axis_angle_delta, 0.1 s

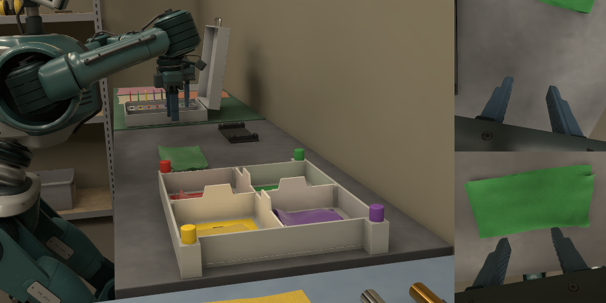R 349 99 127, 0 1 -100, 9 -100 -1, 53. L 386 331 118, -1 0 -100, -100 -1 1, 44. Base. Camera 232 -1376 401, 17 95 -25, 98 -19 -4

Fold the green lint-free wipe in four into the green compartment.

right position: 0.3 0.4 0.1; rotation: 0.00 0.00 -1.00 4.5
left position: 0.5 0.7 0.2; rotation: 0.76 -0.64 -0.09 0.2
